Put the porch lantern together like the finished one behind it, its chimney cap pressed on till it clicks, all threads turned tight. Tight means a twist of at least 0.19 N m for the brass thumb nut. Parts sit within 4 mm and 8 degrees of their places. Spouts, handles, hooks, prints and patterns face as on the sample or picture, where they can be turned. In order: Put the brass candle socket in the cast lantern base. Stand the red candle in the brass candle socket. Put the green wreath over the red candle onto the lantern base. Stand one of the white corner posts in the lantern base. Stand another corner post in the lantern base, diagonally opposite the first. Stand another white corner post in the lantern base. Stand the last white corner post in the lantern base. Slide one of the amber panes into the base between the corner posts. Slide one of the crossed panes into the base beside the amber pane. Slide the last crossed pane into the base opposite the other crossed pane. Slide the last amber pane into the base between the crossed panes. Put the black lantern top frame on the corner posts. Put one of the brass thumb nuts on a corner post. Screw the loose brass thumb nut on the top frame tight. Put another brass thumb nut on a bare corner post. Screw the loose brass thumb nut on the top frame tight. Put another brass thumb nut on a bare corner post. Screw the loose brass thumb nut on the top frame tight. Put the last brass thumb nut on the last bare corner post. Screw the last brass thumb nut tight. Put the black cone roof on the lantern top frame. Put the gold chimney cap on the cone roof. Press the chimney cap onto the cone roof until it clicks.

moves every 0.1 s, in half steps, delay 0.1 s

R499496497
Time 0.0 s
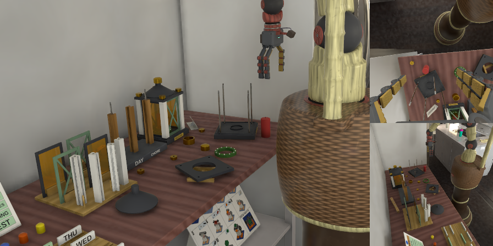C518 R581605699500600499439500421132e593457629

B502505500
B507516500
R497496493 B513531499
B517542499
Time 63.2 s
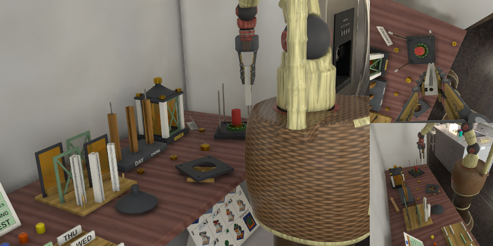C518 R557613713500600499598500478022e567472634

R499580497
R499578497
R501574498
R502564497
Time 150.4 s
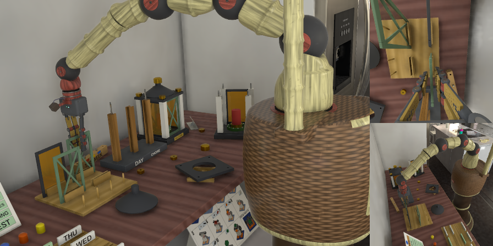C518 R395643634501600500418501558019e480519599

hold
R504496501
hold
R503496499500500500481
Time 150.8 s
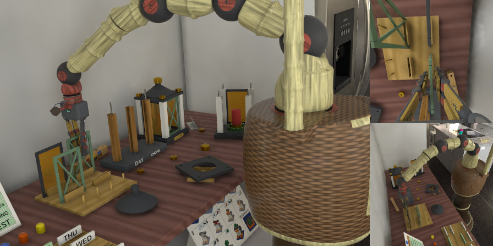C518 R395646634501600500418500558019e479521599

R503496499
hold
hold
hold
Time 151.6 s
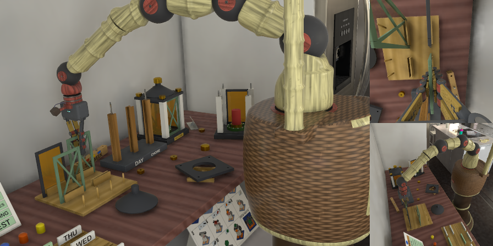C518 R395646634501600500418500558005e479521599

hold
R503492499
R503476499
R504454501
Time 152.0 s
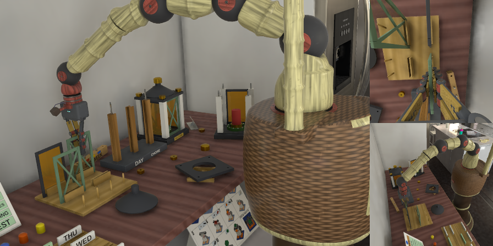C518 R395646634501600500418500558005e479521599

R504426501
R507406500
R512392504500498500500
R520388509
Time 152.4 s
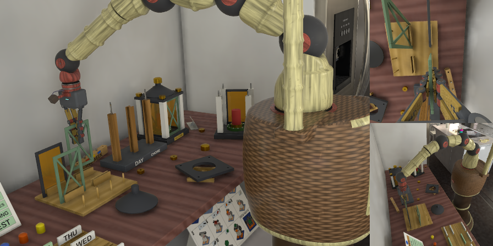C518 R396632634500600501418500558005e482511598

R527386514498496499500
R530388516498494499500
R530388516498494499500
R533388516498494499500
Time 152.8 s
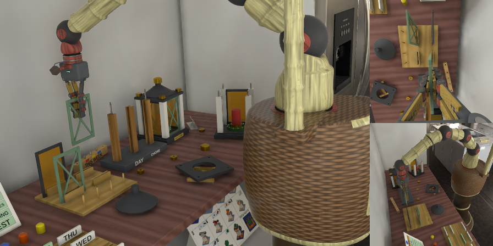C518 R400609637500600500417500555005e489495597

R536390518
R546396522501494498500
R564414534501494498500
R583436542498494499500
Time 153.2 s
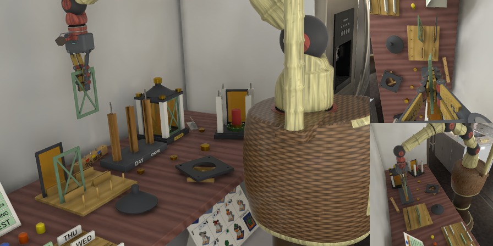C518 R407586641500600500414500552005e499482596

R596464552498494499500
R601484555501494498500
R602496553501494498500
R600498552501494498500
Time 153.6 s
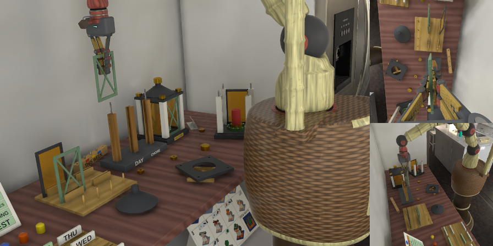C518 R426578651500600500412500548005e511471599

R602500553499494497500
R602502553498494499500
R602504553500496500500
R602506553501496498500
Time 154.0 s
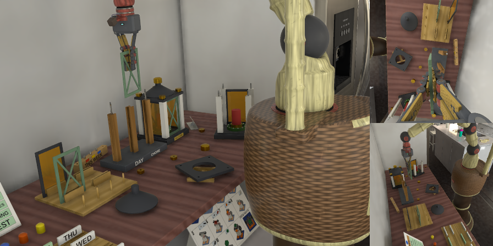C518 R447578663500600500410500544005e523465602

R602506553501494498500
R601508555501494498500
R602510553501494498500
R600510552501494498500
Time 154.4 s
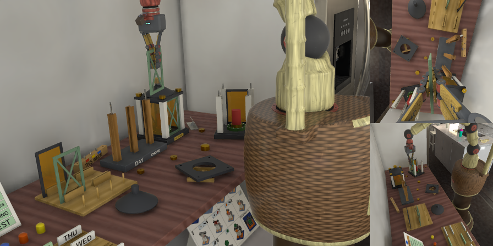C518 R469581675500600500408500540005e533462606

R600510552501496498500
R600508552501496498500
R598510551501494498500
R598510551501494498500
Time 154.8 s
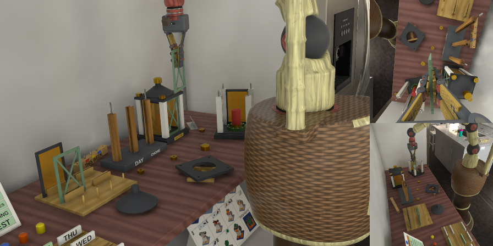C518 R490583687500600500407500537005e542462610

R598510551501494498500
R598508551
R598508551501496498500
R598508551501494498500
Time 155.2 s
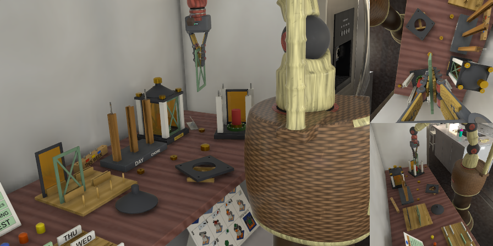C518 R512586699500600500406500533005e550463616

R597508550501494498500
R597508550501494498500
R597508550503494499500
R597508550503494499500
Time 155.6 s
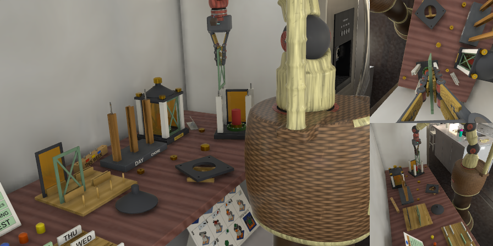C518 R533589711500600499404500529005e558466623

R596508547501496498500
R592508546501496498500
R578508539501496498500
R560504529501496498500
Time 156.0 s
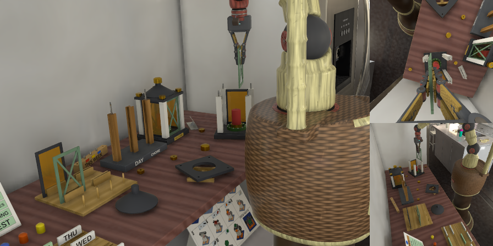C518 R554592722500600500403500525005e567470631

R537498516
R520496506
R507496500
hold
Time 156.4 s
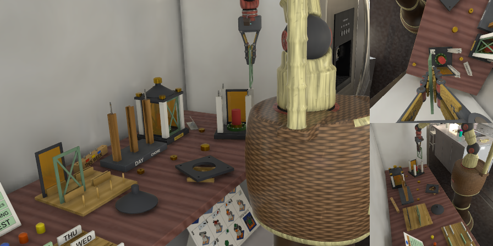C518 R563593727500600500403500523005e570473634

hold
hold
hold
R497496493
hold
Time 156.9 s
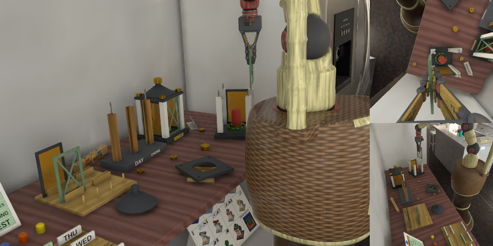C518 R563593727501600500403501523005e571473635

hold
hold
hold
hold
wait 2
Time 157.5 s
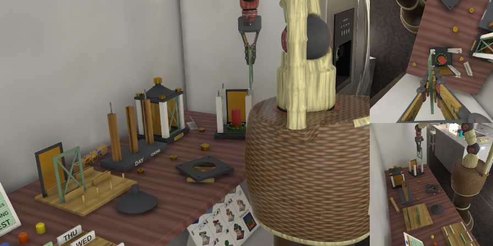C518 R563593727500600500403500523005e570473634

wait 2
R494498501
R492504504
R491512506
R492516504
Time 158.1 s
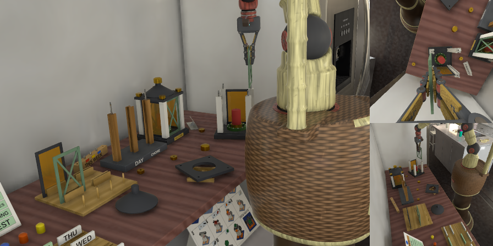C518 R562594728501600500403501523005e570473635

R497518501
R501518498
R503516495
R501512496
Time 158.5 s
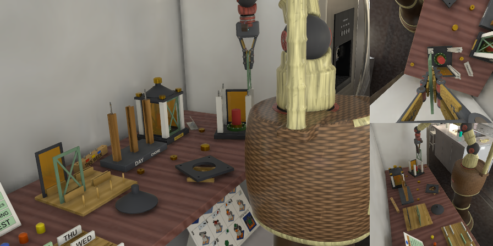C518 R561599729501600500403501523005e569476637

R501508496
R499504497
R499502497
R499504497
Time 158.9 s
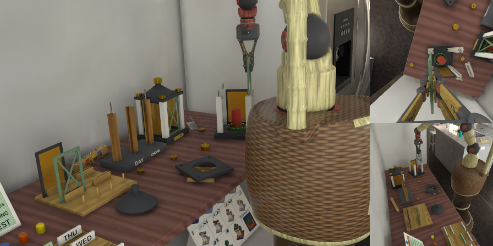C518 R561602729500600500403501523005e569477638

hold
hold
hold
hold
R501512496
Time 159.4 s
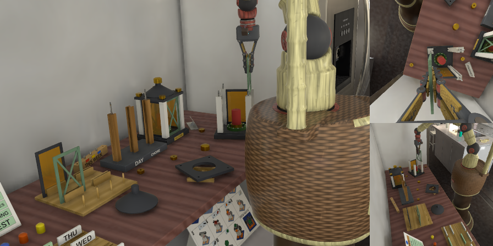C518 R561603729500600500403501523005e569478639

R501530496
R501550496500498500500
R501562498
R501572496
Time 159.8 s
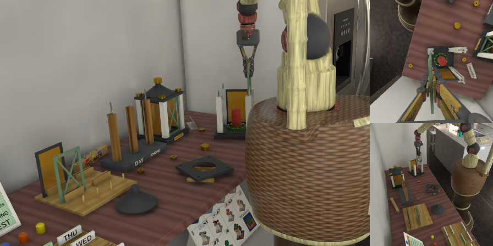C518 R561609729501600500403501523005e569481641

R501574496
R501574496
R501574496
R501568498
